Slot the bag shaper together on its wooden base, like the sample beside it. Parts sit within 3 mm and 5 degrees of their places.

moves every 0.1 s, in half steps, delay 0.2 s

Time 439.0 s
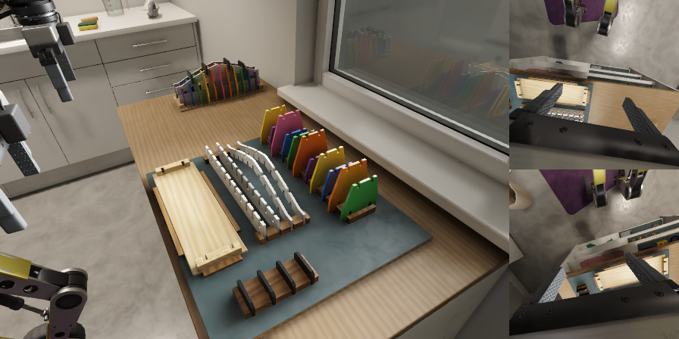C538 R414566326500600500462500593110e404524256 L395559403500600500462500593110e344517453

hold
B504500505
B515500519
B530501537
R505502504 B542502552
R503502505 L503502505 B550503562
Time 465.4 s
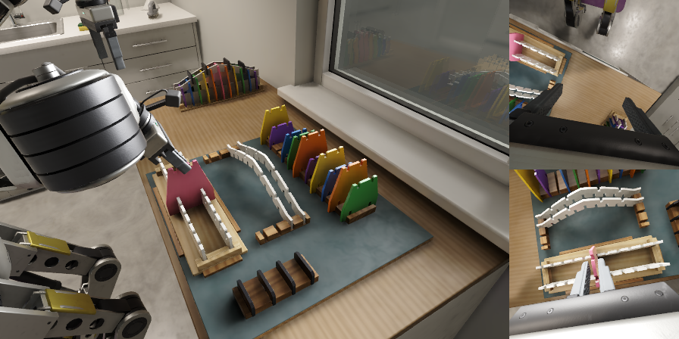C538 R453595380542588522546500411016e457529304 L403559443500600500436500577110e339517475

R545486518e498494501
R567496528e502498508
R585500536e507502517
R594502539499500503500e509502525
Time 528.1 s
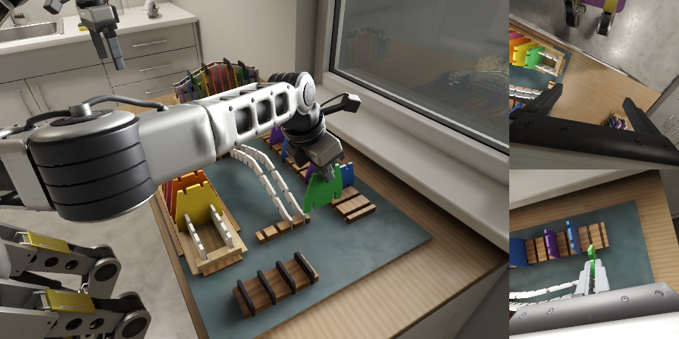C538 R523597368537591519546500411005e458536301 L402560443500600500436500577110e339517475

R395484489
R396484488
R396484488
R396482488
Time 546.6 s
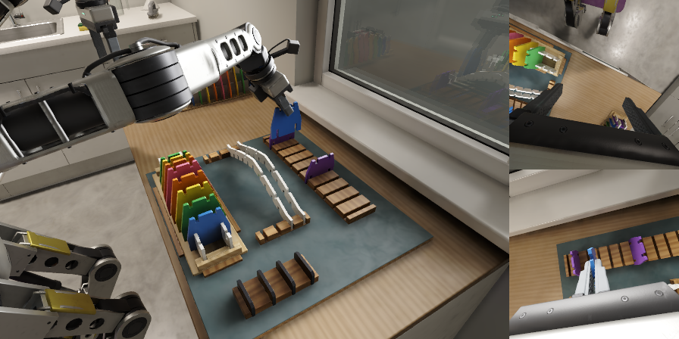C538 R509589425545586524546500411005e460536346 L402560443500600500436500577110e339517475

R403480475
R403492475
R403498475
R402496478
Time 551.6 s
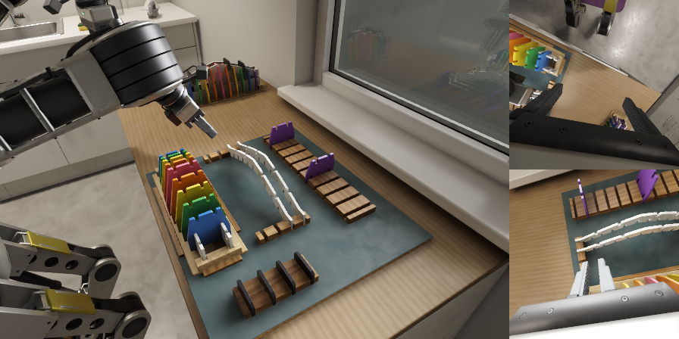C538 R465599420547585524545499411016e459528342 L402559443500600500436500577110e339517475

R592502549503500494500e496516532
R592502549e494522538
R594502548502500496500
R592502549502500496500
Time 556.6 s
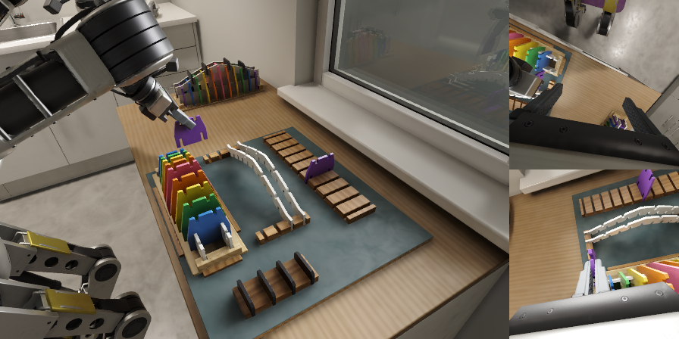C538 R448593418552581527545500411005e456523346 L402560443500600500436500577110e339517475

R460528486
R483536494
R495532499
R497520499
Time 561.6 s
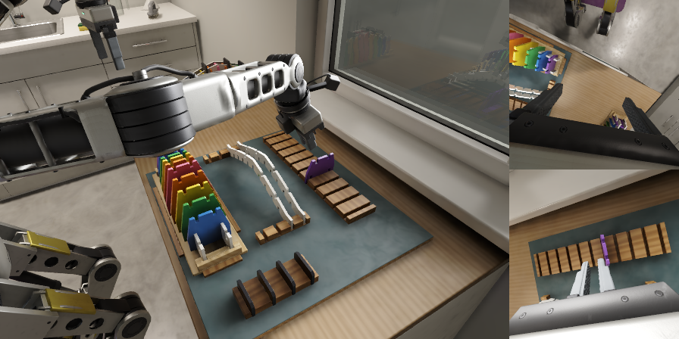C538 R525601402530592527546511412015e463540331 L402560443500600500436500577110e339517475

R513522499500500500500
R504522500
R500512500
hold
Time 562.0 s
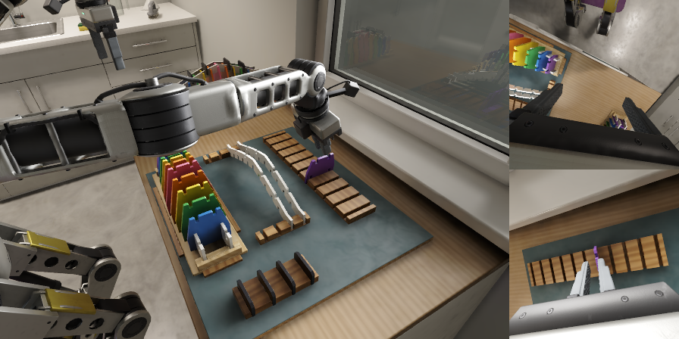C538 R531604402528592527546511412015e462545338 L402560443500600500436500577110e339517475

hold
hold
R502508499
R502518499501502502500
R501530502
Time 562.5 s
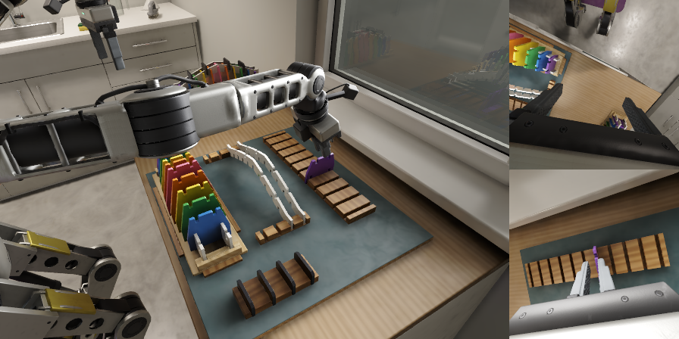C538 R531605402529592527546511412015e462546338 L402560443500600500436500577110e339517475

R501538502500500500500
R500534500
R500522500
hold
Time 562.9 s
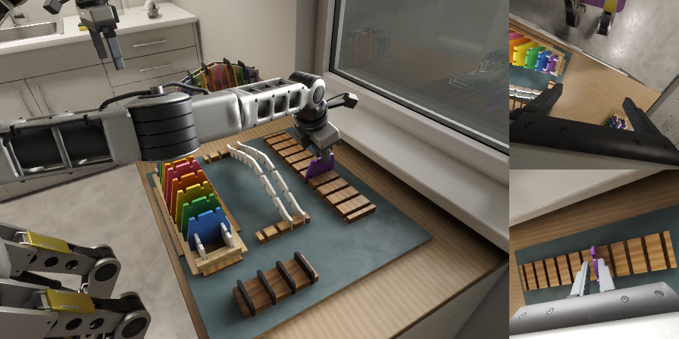C538 R531611402528592527545512412015e462549340 L402560443500600500436500577110e339517475

R500502500
R500500500500500500485
hold
hold
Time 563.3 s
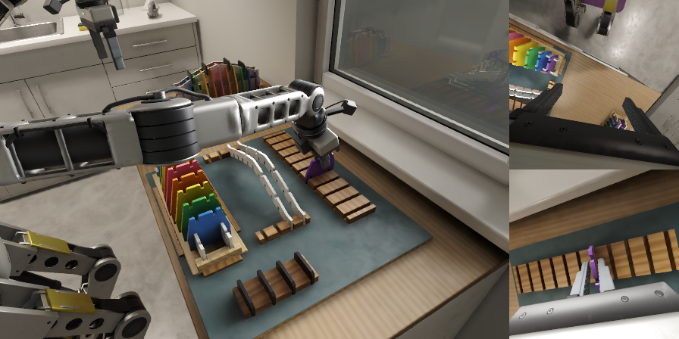C538 R531614402528592527545512412015e462550340 L402560443500600500436500577110e339517475

hold
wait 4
R500496500
R500476500
R497448499
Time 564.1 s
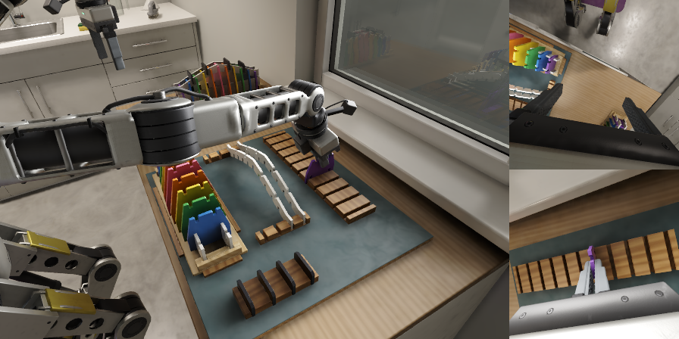C538 R531614402528592527545511412005e462550340 L402560443500600500436500577110e339517475

R490418490
R478402478
R457410460497500499500
R439430445e491442404
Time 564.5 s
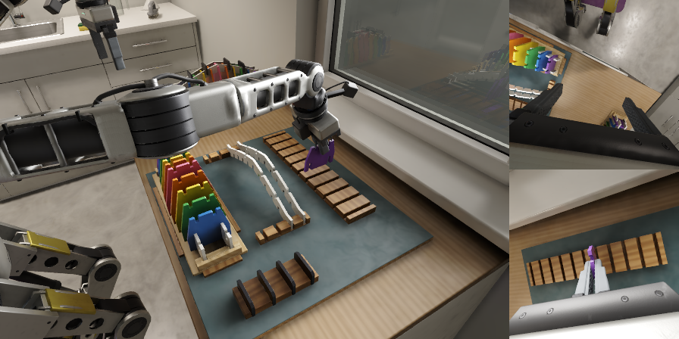C538 R529601400529592527545511412005e463545337 L402560443500600500436500577110e339517475

R428454435496500500500
R425474433496500500500
R425492433496500500500
R424502431496500500500
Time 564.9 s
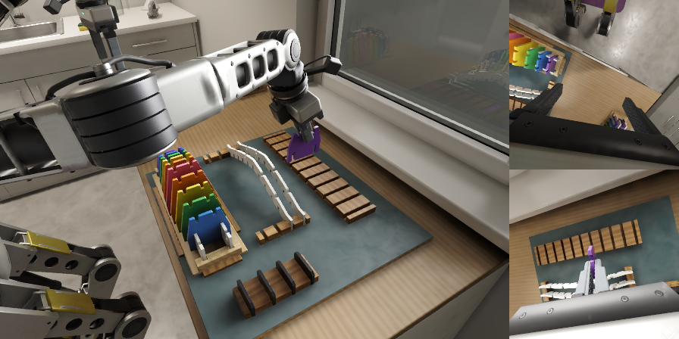C538 R516587388530592525546509411005e461533317 L402560443500600500436500577110e339517475

R424506431496500500500
R425506433495500499500
R425506433
R425506433496500500500
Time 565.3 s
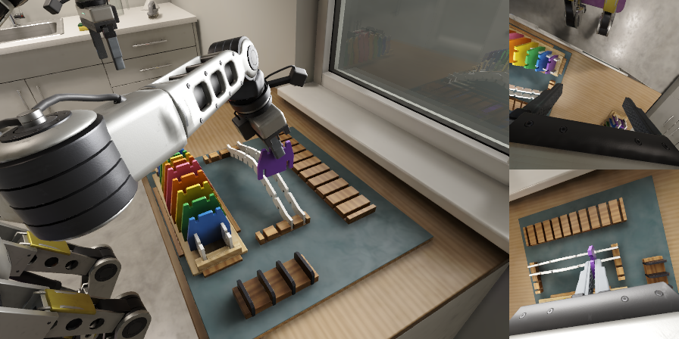C538 R500587374531592522546506411005e456534297 L402560443500600500436500577110e339517475

R424506431496500500500
R425506433495500499500
R427506433
R433510439496500500500
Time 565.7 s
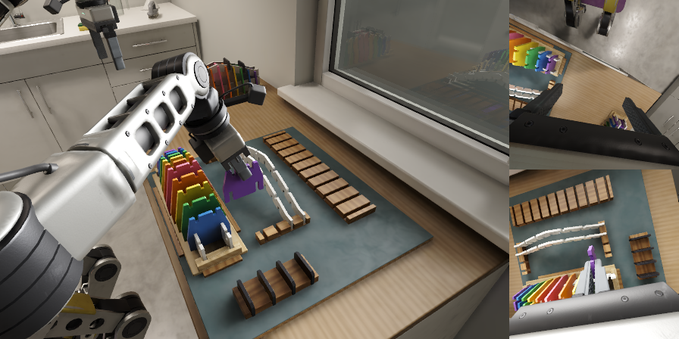C538 R484588359532593520546503411005e448542281 L402560443500600500436500577110e339517475

R450530453496500500500
R469550470
R485552486
R495538496
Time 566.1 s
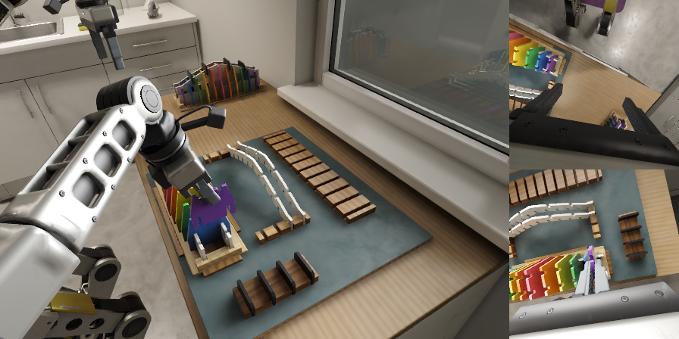C538 R471592348533593517546500411005e438551270 L402559443500600500436500577110e339517475

R500520500
hold
hold
hold
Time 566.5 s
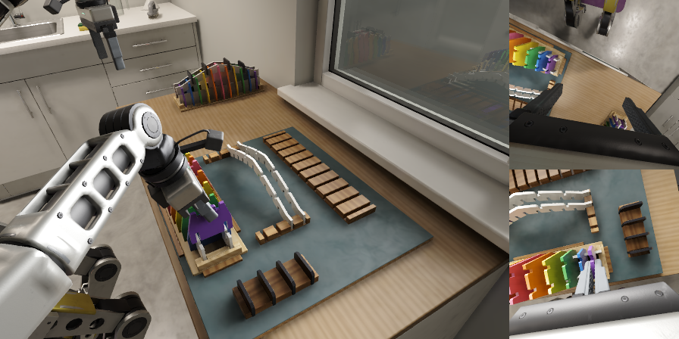C538 R470599347533593517546500411005e435554267 L402560443500600500436500577110e339517475

R500502500
R500508500
R500514500
R500520500
R500528500
R500536500
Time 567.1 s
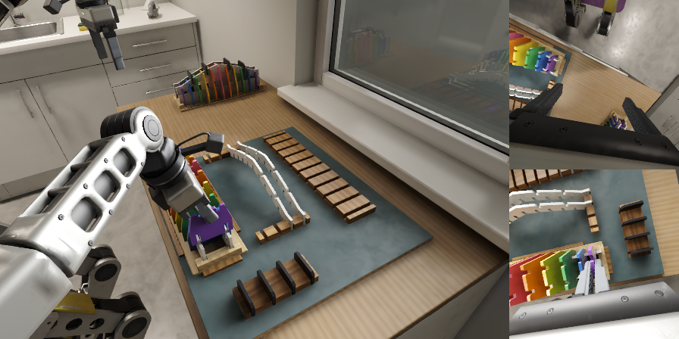C538 R470601347533593517546500411005e435554267 L402560443500600500436500577110e339517475

R499540498
R499538498
R500530500
R500522500
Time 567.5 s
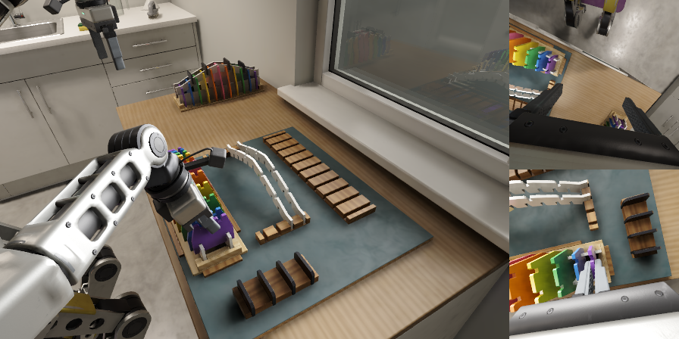C538 R470608347533593517546500411005e435554267 L402560443500600500436500577110e339517475

R500510500
hold
hold
R500504500500500500511
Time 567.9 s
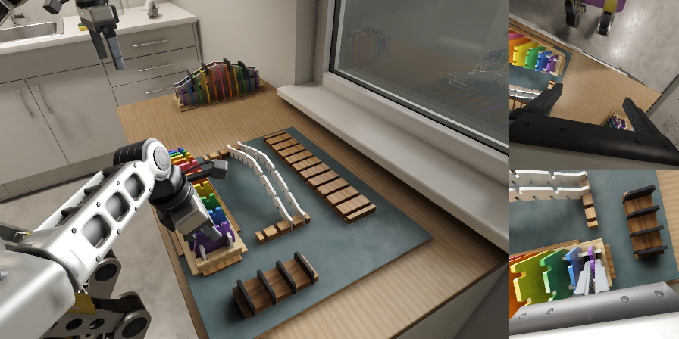C538 R470612347533593517546500411005e435554267 L402559443500600500436500577110e339517475

hold
hold
hold
hold
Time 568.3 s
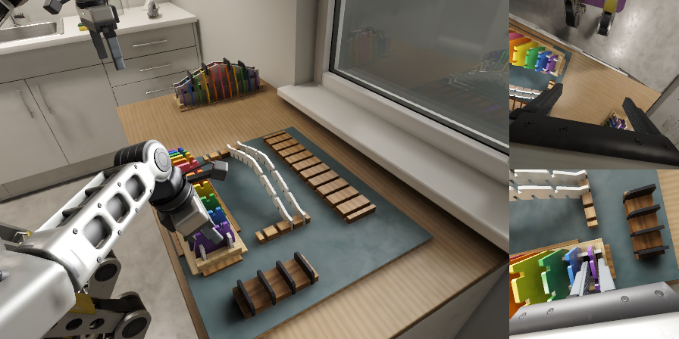C538 R470613347533593517546500411016e435554268 L402560443500600500436500577110e339517475

hold
R498486501
R500462500
R500438500
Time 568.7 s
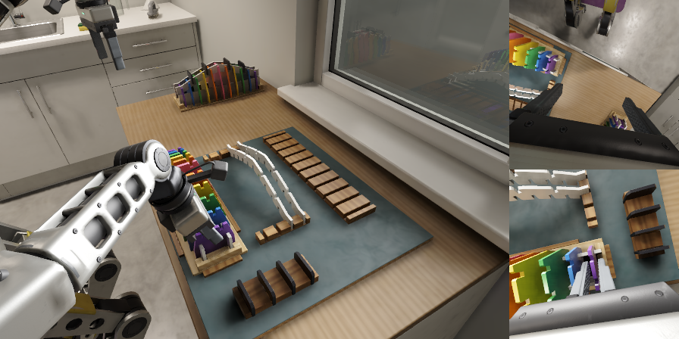C538 R470613347533593517546500411016e435554268 L402560443500600500436500577110e339517475

R502424503500498500500
R505436513496488500500
R510470526492476502500
R517494541490464503500
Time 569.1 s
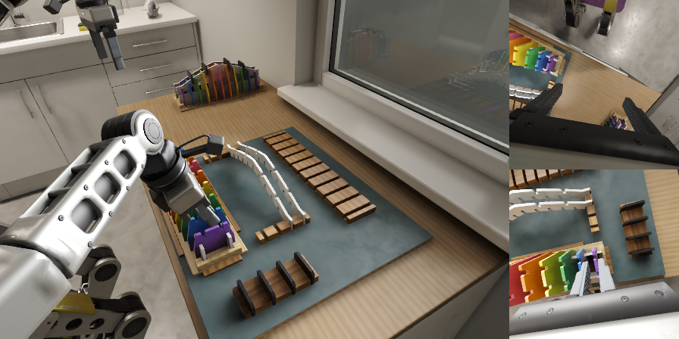C538 R470599347533593518547500412016e435553267 L402559443500600500436500577110e339517475

R520502551489456504500
R523502556489450504500
R524502558487448505500
R524500558486448503500e544464560
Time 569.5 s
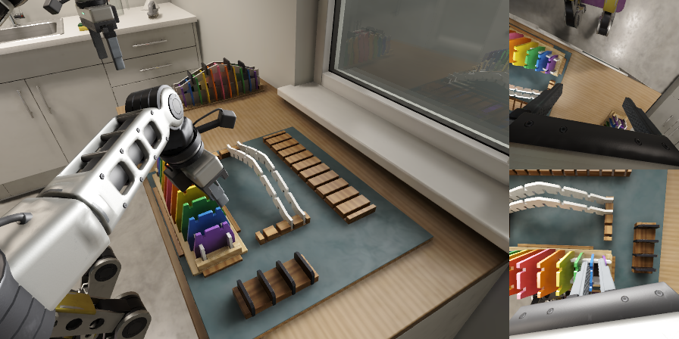C538 R474597356526595518570495429016e443548275 L402560443500600500436500577110e339517475

R523500556488448502500e539466565
R523500556488448502500e535470565
R523502556487448505500
R525500555487448505500
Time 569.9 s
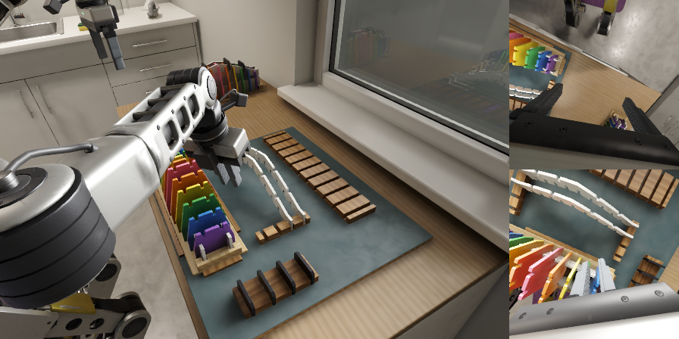C538 R479598369516597517592492462016e452541288 L402559443500600500436500577110e339517475

R524500553489448504500
R524500553488448502500
R525500555488448502500
R524500553488450502500
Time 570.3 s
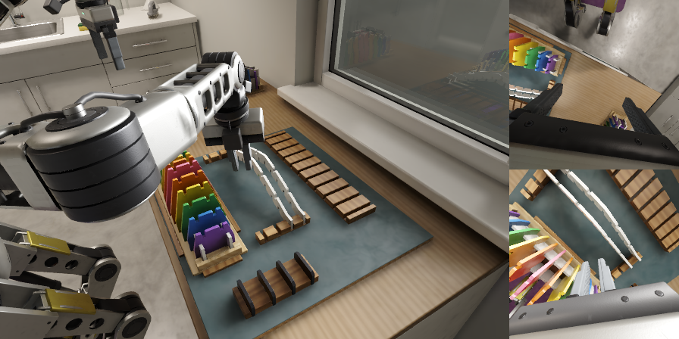C538 R484598381506599511600494500016e459537304 L402560443500600500436500577110e339517475

R523500552488452502500
R519506542490458503500
R514516529492470502500
R509526516496484500500
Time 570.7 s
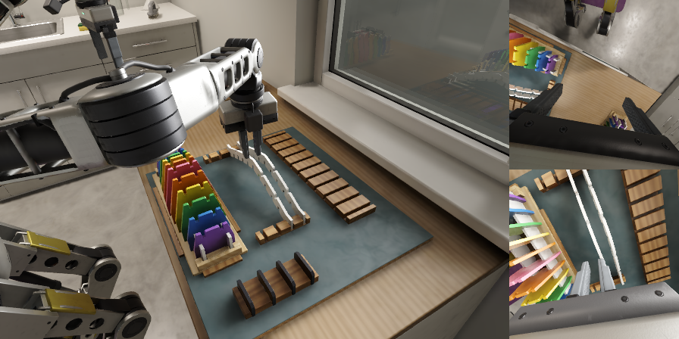C538 R489598392501600503593498536016e462536321 L402560443500600500436500577110e339517475

R504530507
R501524502
hold
hold
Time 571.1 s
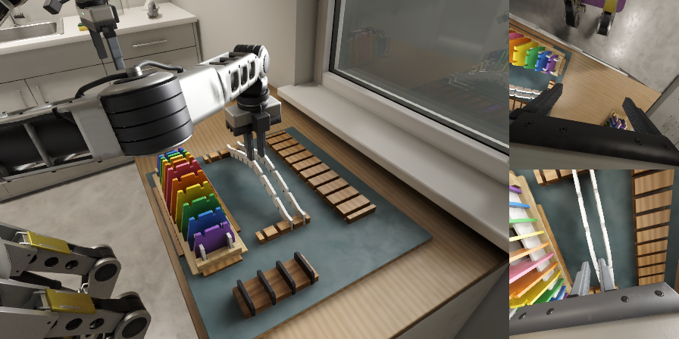C538 R490603395500600500589500546016e463538329 L402560443500600500436500577110e339517475

hold
R501508497
R500518496
R501530497
R502536499e501508506
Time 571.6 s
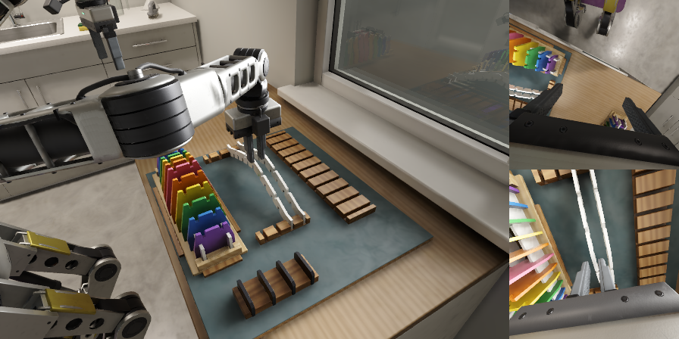C538 R490604395500600500589499546016e463539329 L402560443500600500436500577110e339517475

R500532500
R500520500
R500510500
hold
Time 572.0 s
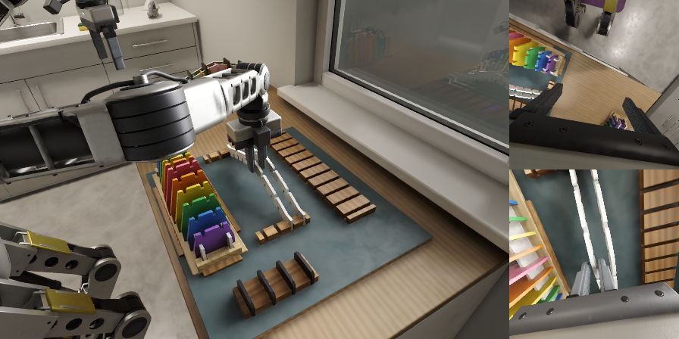C538 R490611395500600500589500546016e463541330 L402560443500600500436500577110e339517475

hold
R500500500498500501484
hold
hold
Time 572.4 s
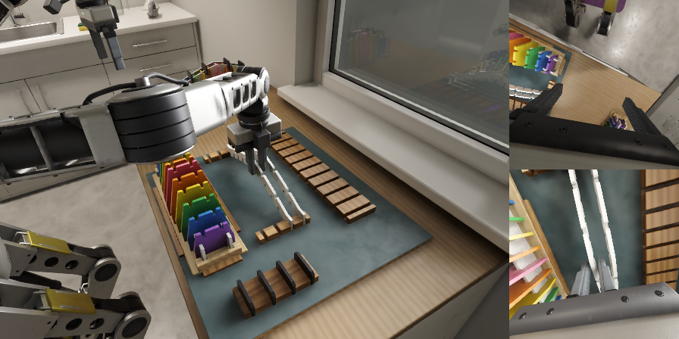C538 R490612395500600500589500546016e463542330 L402560443500600500436500577110e339517475

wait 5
R500496500
R500474500
R497450499
R488432495
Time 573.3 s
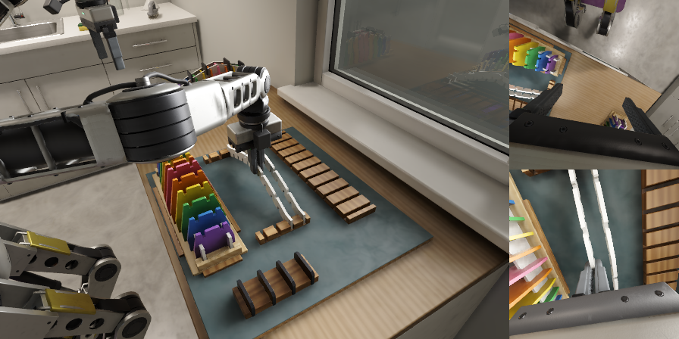C538 R490612395500600499589500546005e463542330 L402560443500600500436500577110e339517475

R474430487
R451442475
R432460465
R422468460501500502500
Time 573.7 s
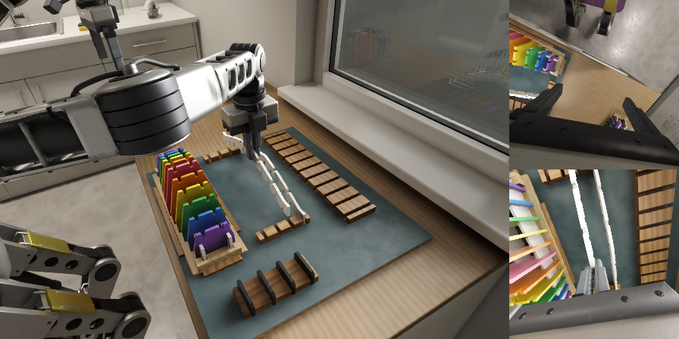C538 R488600393500600500589500546005e462536327 L402560443500600500436500577110e339517475

R416468458e488482442
R413468457e485480446
R413468457
R418468457
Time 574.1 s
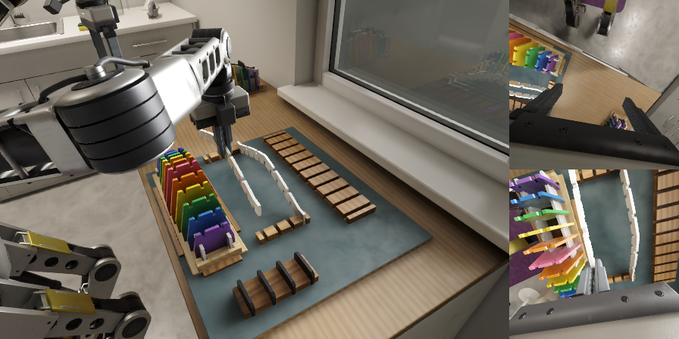C538 R472591385500600500589500546005e460532314 L402560443500600500436500577110e339517475

R424474460
R442496471
R462520482
R483532494
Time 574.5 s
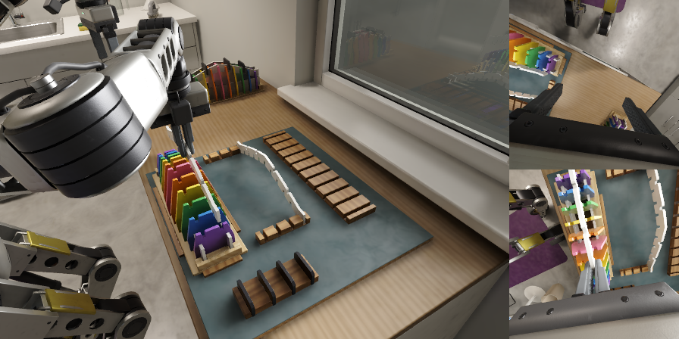C538 R455585376500600500589500546005e457530304 L402560443500600500436500577110e339517475

R495530499500500500500
R500518500
R500506500
hold
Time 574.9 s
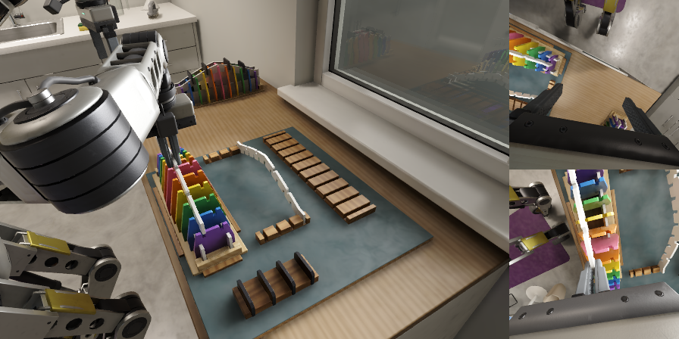C538 R449590374500600500589500546005e458532302 L402560443500600500436500577110e339517475

hold
R502506499501500502500
R503512501
R501516502503500501500
R499520503
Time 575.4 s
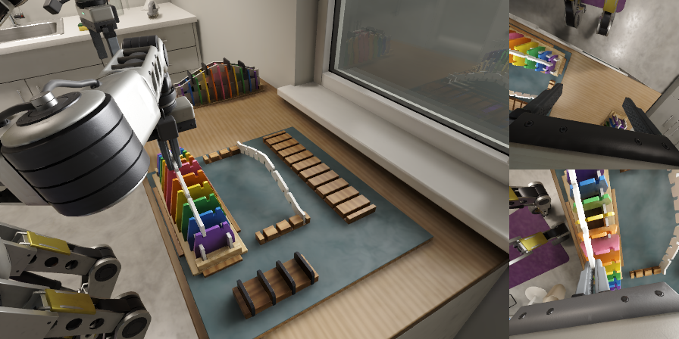C538 R449591374500600500589500546005e458533302 L402560443500600500436500577110e339517475

R498522501
R498524501
R500522500
R500522500
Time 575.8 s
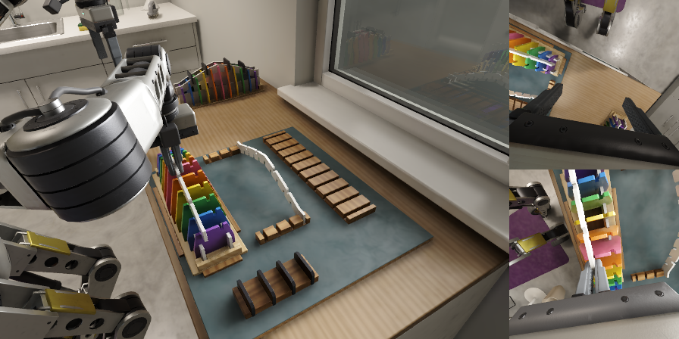C538 R450595374500600501589500546005e458534302 L402559443500600500436500577110e339517475

R500520500498500501500
R499518503497500499500
R499516503497500499500
hold
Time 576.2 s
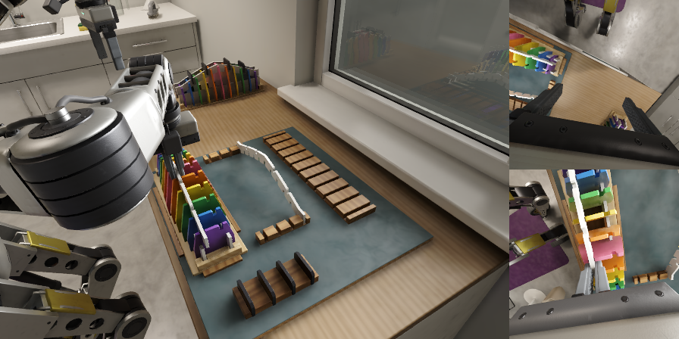C538 R450598373499600501589500546005e458536302 L402559443500600500436500577110e339517475

hold
R499508503e499494503
R500502500500500500500
R502500499
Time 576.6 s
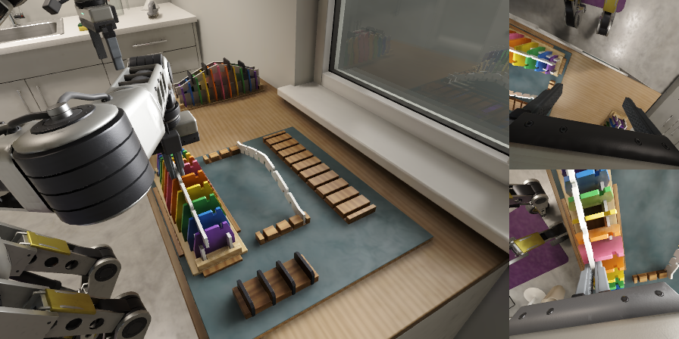C538 R450598373500600500589500546005e458535302 L402559443500600500436500577110e339517475

R501500497
R501500497
R502500496
R502504496
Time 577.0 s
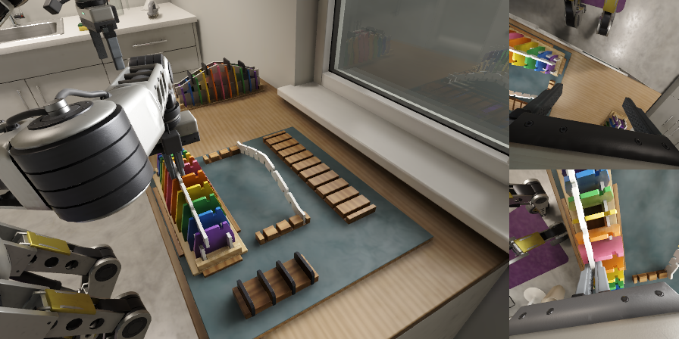C538 R450598373500600500589500546005e458535302 L402560443500600500436500577110e339517475

R501508497
R501512497
R500516500498500501500
R499514503497500499500
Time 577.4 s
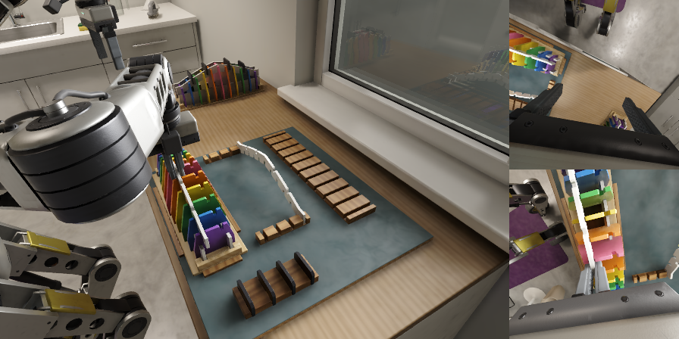C538 R450598373500600500589500546005e458535302 L402559443500600500436500577110e339517475

R499510503496500498500
R498508504496500498500
R498508504
R498508504497500499500
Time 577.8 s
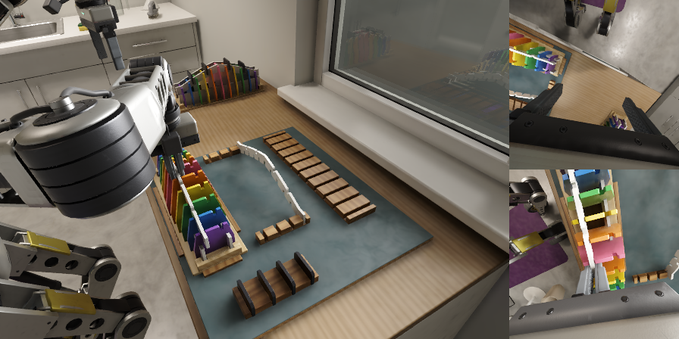C538 R450599374501600499589499546005e458535304 L402559443500600500436500577110e339517475

hold
hold
R498508504500500500511
hold
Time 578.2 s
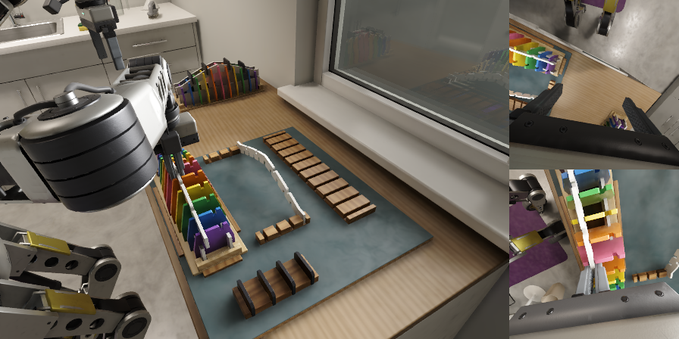C538 R450599374502600497589500546005e459534305 L402559443500600500436500577110e339517475

hold
hold
R500500500
hold
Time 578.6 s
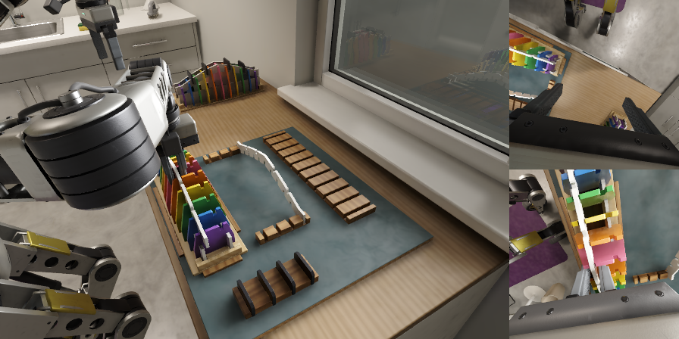C538 R449600374502600497589500546016e459534305 L402560443500600500436500577110e339517475

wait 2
R500486500
R500462500
R503444501
R505440501
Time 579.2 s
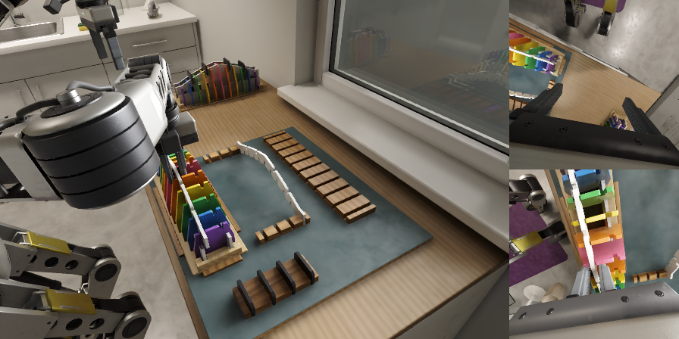C538 R449598374502600497589500546016e459534305 L402559443500600500436500577110e339517475

R519458510
R540486521
R562508531501500502500e507496528
R577516539
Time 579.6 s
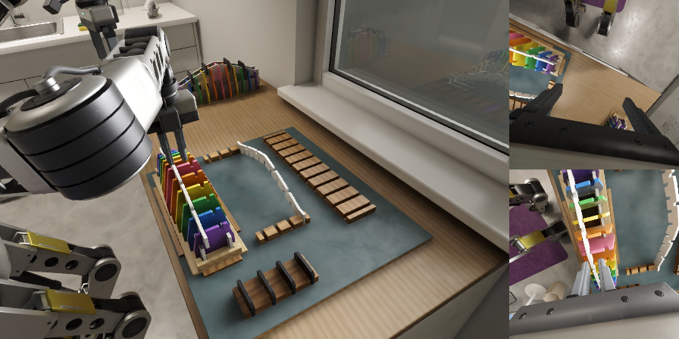C538 R452588376502600497589499546016e458531305 L402559443500600500436500577110e339517475

R587518543
R589520546503500501500
R590520545
R589518543
